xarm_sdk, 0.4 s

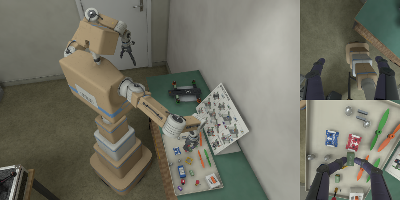R 140 -623 74, 0 -1 -100, 88 -48 0, 15, tips 0 -15 146, 0 17 146. L 383 144 279, 0 0 -100, 0 -100 0, 126, tips 0 75 146, 0 -74 147. Base. Camera -511 -836 1293, 50 43 -75, 63 -77 -1
right.set_servo_cartesian([139.7, -622.7, 74.1, 179.8, 0.4, 61.6])
right.set_gripper_position(102)
right.move_thumb(0.0, -14.8, 145.8)
right.move_index(0.0, 16.9, 146.0)
left.set_servo_cartesian([383.3, 143.8, 279.4, -179.9, 0.1, 0.0])
left.set_gripper_position(850)
left.move_thumb(0.0, 74.5, 146.0)
left.move_index(0.0, -74.1, 146.5)
base.move(0.0, 0.0, 0.0)

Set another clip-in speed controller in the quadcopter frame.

right.set_servo_cartesian([175.5, -564.3, 95.5, 180.1, 0.0, 61.6])
right.set_gripper_position(3)
right.move_thumb(0.0, -4.8, 142.1)
right.move_index(0.0, 1.4, 140.3)
left.set_servo_cartesian([383.4, 143.6, 279.5, -179.9, 0.0, 0.0])
base.move(-0.1, -0.1, 0.0)
